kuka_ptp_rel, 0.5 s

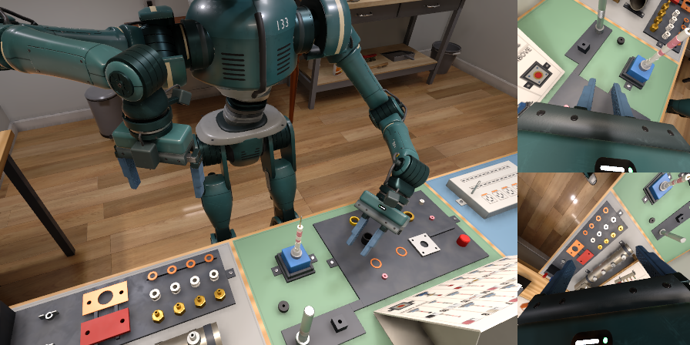R joints 130 59 -119 114 -70 89 -100, 399 -273 1142, 0 -1 -100, 50 86 -1, 110. L joints 27 34 -34 94 -109 64 -42, 503 113 905, 26 -66 -71, -93 -37 -1, 30. Torso joints 472. Base. Camera 829 -256 1539, -69 25 -68, 34 94 0

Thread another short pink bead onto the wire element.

L: PTP_REL {A1 -2.81, A2 0.62, A3 3.18, A4 -9.34, A5 -2.77, A6 -9.44, A7 1.21}
